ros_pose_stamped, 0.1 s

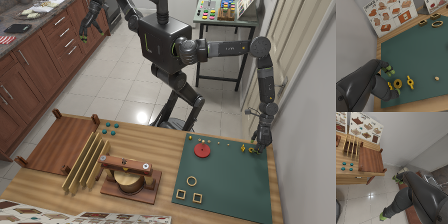R 271 -317 437, 0 0 -100, 100 0 0, 96, tips 15 -12 123, 21 106 124, 4 106 125, -13 107 122, -28 104 102. L -28 690 68, 12 -11 -99, -71 -71 -1, 46, tips 15 -16 124, 24 -77 126, 6 -77 126, -10 -40 66, -21 -39 60. Base. Camera 696 861 1042, -42 -52 -74, -74 67 -4
right_pose: {position: {x: 0.2706, y: -0.3171, z: 0.4372}, orientation: {x: -0.707, y: -0.707, z: 0.000, w: 0.000}}
right_gripper: {position: 0.0960}
right_thumb: {thumb_x: 0.0149, thumb_y: -0.0120, thumb_z: 0.1231}
right_index: {index_x: 0.0211, index_y: 0.1056, index_z: 0.1242}
right_middle: {middle_x: 0.0040, middle_y: 0.1063, middle_z: 0.1253}
right_ring: {ring_x: -0.0125, ring_y: 0.1067, ring_z: 0.1216}
right_little: {little_x: -0.0282, little_y: 0.1044, little_z: 0.1022}
left_pose: {position: {x: -0.0280, y: 0.6903, z: 0.0680}, orientation: {x: 0.920, y: -0.383, z: 0.074, w: 0.027}}
left_gripper: {position: 0.0462}
left_thumb: {thumb_x: 0.0152, thumb_y: -0.0159, thumb_z: 0.1245}
left_index: {index_x: 0.0235, index_y: -0.0770, index_z: 0.1257}
left_middle: {middle_x: 0.0063, middle_y: -0.0771, middle_z: 0.1257}
left_ring: {ring_x: -0.0095, ring_y: -0.0397, ring_z: 0.0659}
left_little: {little_x: -0.0210, little_y: -0.0392, little_z: 0.0599}
base: {forward: 0.0000, left: 0.0000, turn_left: 0.000}

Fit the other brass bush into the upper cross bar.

right_pose: {position: {x: 0.2705, y: -0.3173, z: 0.4372}, orientation: {x: -0.707, y: -0.707, z: -0.001, w: 0.001}}
left_pose: {position: {x: -0.0280, y: 0.6909, z: 0.0605}, orientation: {x: 0.920, y: -0.383, z: 0.074, w: 0.030}}
left_gripper: {position: 0.0460}
left_thumb: {thumb_x: 0.0152, thumb_y: -0.0158, thumb_z: 0.1241}
left_index: {index_x: 0.0236, index_y: -0.0769, index_z: 0.1257}
left_middle: {middle_x: 0.0063, middle_y: -0.0778, middle_z: 0.1249}
left_ring: {ring_x: -0.0095, ring_y: -0.0397, ring_z: 0.0658}
left_little: {little_x: -0.0208, little_y: -0.0392, little_z: 0.0601}
base: {forward: -0.0001, left: 0.0001, turn_left: 0.000}
